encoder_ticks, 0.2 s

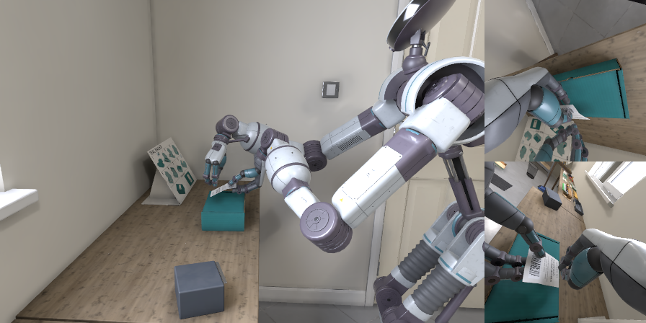R joints 70 19 -33 82 66 -82 -50, 813 -38 928, 14 3 -99, 15 99 5, 0, tips 20 50 149, 32 60 153, 6 59 152. L joints 62 17 -52 110 21 -90 -92, 725 -45 919, 90 15 -42, 28 53 80, 16, tips 22 -40 153, 30 -77 154, 6 -76 154. Torso joints 479. Base. Camera 424 1212 1333, 20 -95 -24, -98 -21 1
2845,2268,1672,2983,2794,1116,1482,0,20,50,149,32,60,153,6,59,152,2758,2239,1451,3297,2287,1024,998,16,22,-40,153,30,-77,154,6,-76,154,479,0,0,2048

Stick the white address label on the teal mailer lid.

2845,2268,1672,2983,2794,1116,1482,0,20,40,150,31,65,154,5,63,154,2755,2241,1451,3295,2290,1030,996,16,22,-39,153,30,-76,154,6,-76,154,479,0,0,2048
